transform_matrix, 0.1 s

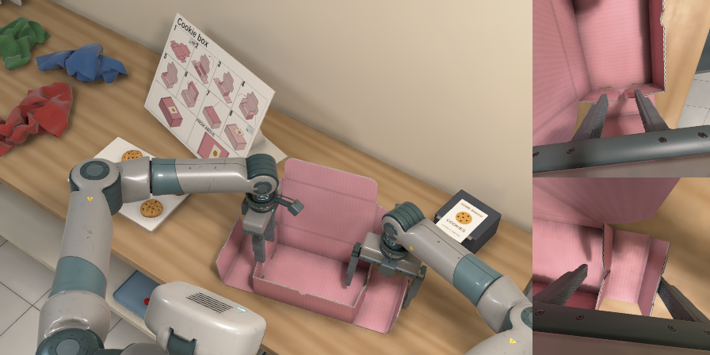R 633 -158 50, 0 12 -99, -1 -99 -12, 128. L 640 121 83, 2 -1 -100, -100 1 -2, 52. Base. Camera -402 -285 1581, 62 24 -75, 34 -94 -2
right matrix: 1.000 -0.009 0.002 0.633 -0.010 -0.993 0.117 -0.158 0.001 -0.117 -0.993 0.050; gripper: 0.128
left matrix: -0.006 -1.000 0.017 0.640 -1.000 0.006 -0.005 0.121 0.005 -0.017 -1.000 0.083; gripper: 0.052
base: 0.000 0.000 0.000

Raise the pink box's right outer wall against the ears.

right matrix: 1.000 -0.018 0.001 0.634 -0.018 -0.992 0.125 -0.149 -0.001 -0.125 -0.992 0.020
left matrix: -0.006 -1.000 0.000 0.640 -1.000 0.006 -0.005 0.121 0.005 0.000 -1.000 0.069; gripper: 0.047
